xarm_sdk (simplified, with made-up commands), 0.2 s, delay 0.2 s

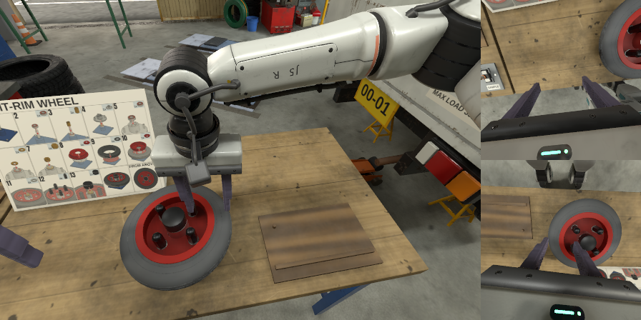R 391 11 995, 1 0 -100, 11 99 1, 62. L 329 360 1003, 0 -1 -100, 1 -100 1, 104. Base. Camera 149 -13 1368, 68 -11 -72, -16 -99 0
right.set_servo_cartesian([390.9, 11.4, 994.7, 179.7, 0.5, 173.6])
right.set_gripper_position(411)
left.set_servo_cartesian([329.0, 360.5, 1002.5, 179.7, 0.0, 0.6])
left.set_gripper_position(693)
base.move(0.0, 0.0, 0.0)

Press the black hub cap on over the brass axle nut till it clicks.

right.set_servo_cartesian([375.7, -83.1, 1022.4, 180.1, 0.0, 173.1])
left.set_servo_cartesian([329.0, 360.5, 1002.6, 179.8, 0.0, 0.6])
base.move(-0.1, -0.1, 0.0)
